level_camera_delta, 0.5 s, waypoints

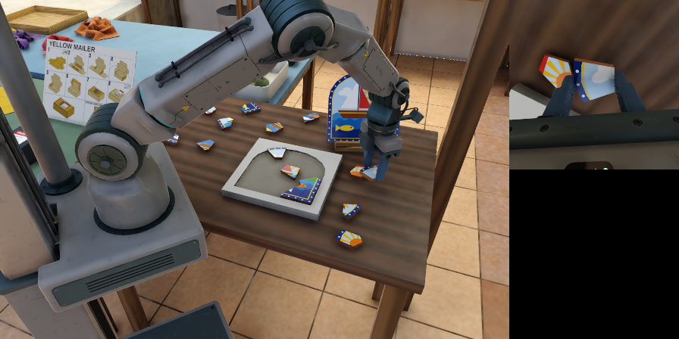R 286 629 788, 1 100 0, 30 0 -95, 49. Base. Camera 690, -2 62 79, 100 3 0

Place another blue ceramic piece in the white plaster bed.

R313486577500467501489 B500500500
